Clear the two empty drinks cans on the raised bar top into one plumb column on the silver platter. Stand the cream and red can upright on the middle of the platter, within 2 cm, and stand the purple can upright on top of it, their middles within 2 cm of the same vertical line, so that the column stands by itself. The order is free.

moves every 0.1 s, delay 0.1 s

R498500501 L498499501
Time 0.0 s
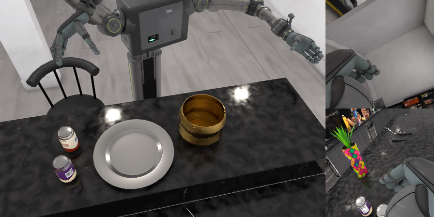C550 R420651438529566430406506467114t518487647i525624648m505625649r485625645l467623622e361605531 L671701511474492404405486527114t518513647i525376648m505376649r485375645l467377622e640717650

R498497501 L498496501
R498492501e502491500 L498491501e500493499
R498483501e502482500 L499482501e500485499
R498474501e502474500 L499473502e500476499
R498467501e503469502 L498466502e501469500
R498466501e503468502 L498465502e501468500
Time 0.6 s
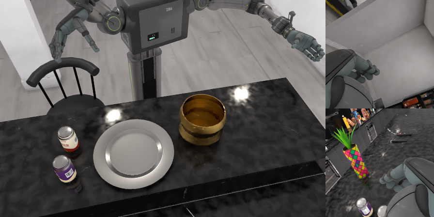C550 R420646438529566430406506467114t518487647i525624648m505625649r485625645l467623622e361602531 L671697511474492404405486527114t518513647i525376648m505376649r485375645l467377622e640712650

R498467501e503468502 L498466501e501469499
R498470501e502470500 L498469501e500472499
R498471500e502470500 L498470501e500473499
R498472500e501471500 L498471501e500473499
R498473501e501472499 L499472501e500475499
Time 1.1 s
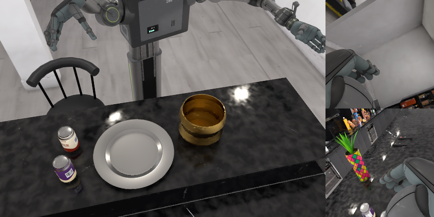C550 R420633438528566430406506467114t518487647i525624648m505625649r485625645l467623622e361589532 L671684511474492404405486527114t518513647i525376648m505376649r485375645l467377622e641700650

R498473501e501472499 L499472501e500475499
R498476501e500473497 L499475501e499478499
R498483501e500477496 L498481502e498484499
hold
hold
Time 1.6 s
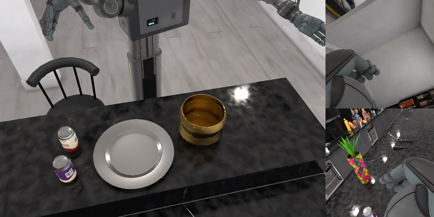C550 R420623438529566430406506467114t518487647i525624648m505625649r485625645l467623622e361579531 L671674511474492404405486527114t518513647i525376648m505376649r485375645l467377622e640690650

hold
hold
R497502499501499501500t500501500i500499500m500499500r500499500l500499501
R495507497502498502500t500505501i500495501m500495500r500495500l500497502 L498498501
R491518492504497504500i500494501
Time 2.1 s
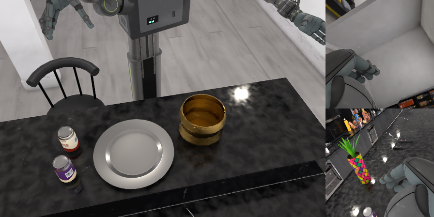C550 R420623437528566431406505467114t518488647i525624649m505624649r485625645l467623623e361578530 L671673511474492404405486526114t518513647i525376648m505376649r485375645l467377622e640689650

R488528487506496505500t500504501m500495500r500495500l500497501
R485540481508495507500t500505501m500499500l500498501
R483548477509494508500t500512502i500496501m500499500
R483554475509494509500t500501500i500501500
R483558475509495508500t500504501i500497500m500497500
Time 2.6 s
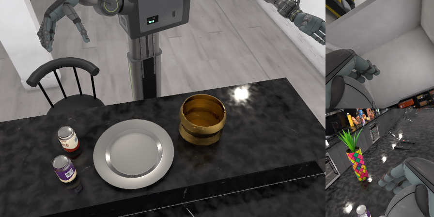C550 R417635432527574438408501461103t518497649i525617650m505619649r485618645l467616626e353589517 L671673511474492404405486527114t518513647i525376648m505376649r485375645l467377622e640689650

R484559477509496506500t500494499i500502499m500499500
R484559478508497505500t500496499
R485560478507497503500e485560464
R485560479506498502500e491543475
R484559481505499501500e494529485
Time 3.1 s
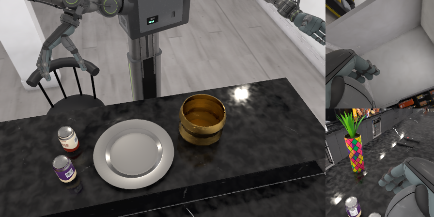C550 R411659422524583449411499455105t518494648i525618649m505618649r485618645l467616626e345612498 L671673511474492404405486527114t518513647i525376648m505376649r485375645l467377622e640689650

R483556483504499500500e494532489
R483554485503500499500e489551487
R482555486502501499500
R479557486502502499500
R478559487501503500500
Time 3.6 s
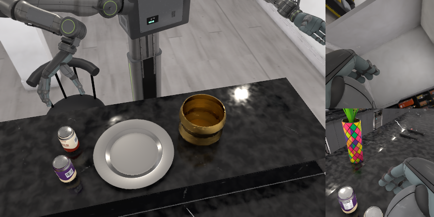C550 R406682415525586455411502454106t518494648i525618649m505618649r485618645l467616626e341630492 L671673511474492404405486527114t518513647i525376648m505376649r485375645l467377622e640689650

R478555489501504501500
R481549492501505502500
R485538495501505503500
R490527498
R494516500500503502500
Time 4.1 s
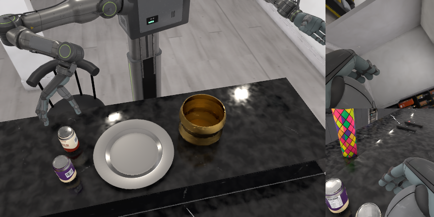C550 R398703410522587456409502458106t518494648i525618649m505618649r485618645l467616626e338660489 L671673510474492404405486527114t518513647i525376648m505376649r485375645l467377622e640689650

hold
hold
hold
hold
hold
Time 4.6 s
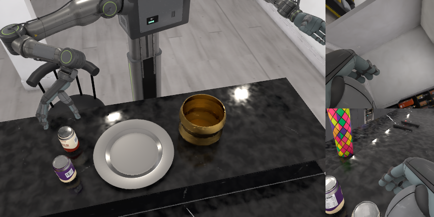C550 R397707409519587455408500460106t518494648i525618649m505618649r485618645l467616626e339669489 L671673511474492404405486527114t518513647i525376648m505376649r485375645l467377622e640689650

hold
R498498502
hold
hold
hold
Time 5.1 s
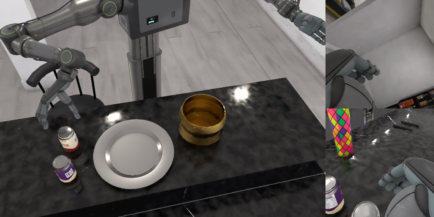C550 R396707409519587455408500460106t518494648i525618649m505618649r485618645l467616626e339668489 L671673510474492404405486527114t518513647i525376648m505376649r485375645l467377622e640689650

hold
R498502502t500502500i500498500m500498500r500498500l500498501
R498507502t500505500i500494500m500494500r500495500l500495502
R498516502t500508500i500495500m500491500r500491500
R499525501t500504500i500495500m500495500r500495500
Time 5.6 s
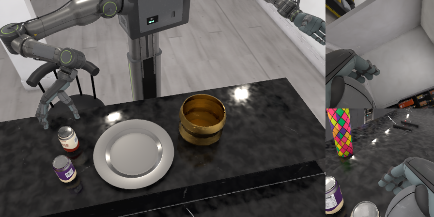C550 R396708409519587455408500460101t518496648i525615649m505615649r485616645l467614627e338668489 L671673510474492404405486527114t518513647i525376648m505376649r485375645l467377622e640689650

R501532497t500504500i500495500m500495500r500495500l500498501
R502535494t500501500i500499500m500499500
R504531490t500506500i500498500m500498500
R505525488t500501500i500498500m500499500
R505516489t500501500i500498500
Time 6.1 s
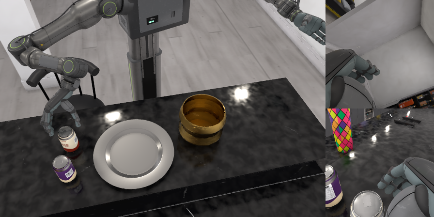C550 R397720408520587455408500460088t518503648i525609649m505608649r485608645l467610629e342687490 L671673510474492404405486527114t518513647i525376648m505376649r485375645l467377622e640689650

R505510491t500505500i500496500m500497500
Rt500500499i500499500m500499500
Rt500499500
R500500500m500501500
Ri500501500
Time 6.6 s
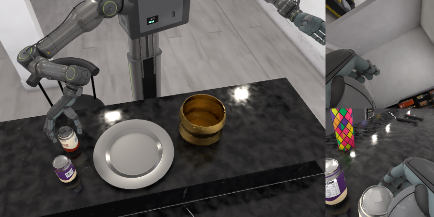C550 R399724404519587455408500460083t518505648i525606649m505606649r485608645l467610629e346697489 L671673510474492404405486527114t518513647i525376648m505376649r485375645l467377622e640689650

hold
hold
Rt500501500i500498500m500498500r500498500l500499501
Rt500504500i500495500m500495500r500495500l500496501
Rr500495500l500496501
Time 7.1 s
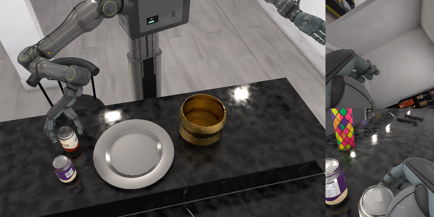C550 R399724404519587455408500460084t518504648i525606649m505607649r485608645l467609629e347698489 L671673510474492404405486527114t518513647i525376648m505376649r485375645l467377622e640689650

R499499501t500504500i500495500m500495500r500495500l500494501
Rt500504500i500495500m500495500r500495500l500494500
Ri500495500m500495500r500495500l500495500
Rt500504500i500495500m500495500r500495500l500496500
Rt500504500i500495500m500495500r500495500l500495500
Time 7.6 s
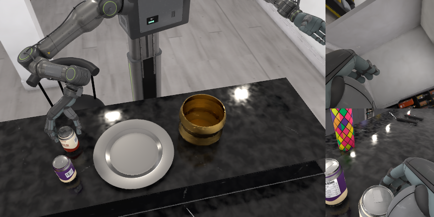C550 R399724404519587455408500460070t518510648i525598649m505598649r485599645l467600630e347698489 L671673510474492404405486527114t518513647i525376648m505376649r485375645l467377622e640689650

Rt500504500i500495500m500495500r500495500l500495500
Rt500504500i500495500m500495500r500495500l500496500
Rt500499500i501500500m500495500r500495500l500495500
Rt500502500i500499500m500500499r500495500
Rt500507500i500497500
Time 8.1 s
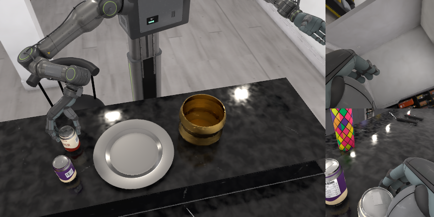C550 R399724404519587455408500460062t518512648i525593649m505592649r485592645l467593630e347698489 L671673510474492404405486527114t518513647i525376648m505376649r485375645l467377622e640689650

Rt501513499i500495499m500499499
R499498501
R500495501t500511499i500493499m500495500r500498500l500499500
R502489501i499492499l500498500
R509481500500499500500
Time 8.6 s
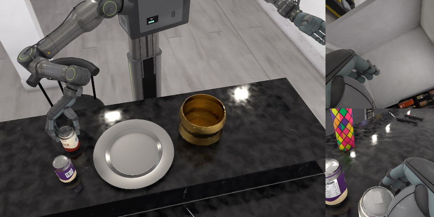C550 R399724404519587455408500460060t518516648i525593649m505593649r485588645l467590630e347697489 L671673510474492404405486527114t518513647i525376648m505376649r485375645l467377622e640689650

R518475499500497500500
R532473498500491500500
R543475496500485500500
R548480495500480500500
R548485495500477500500
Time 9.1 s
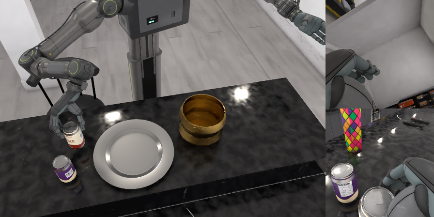C550 R407716403523587457411500454059t518515648i525593649m505592649r485587645l467589630e351697483 L671673510474492404405486526114t518513647i525376648m505376649r485375645l467377622e640689650

R545489495500476500500
R543492496500475499500
R541494496499475499500
R541496496499475499500
R541498495499475499500
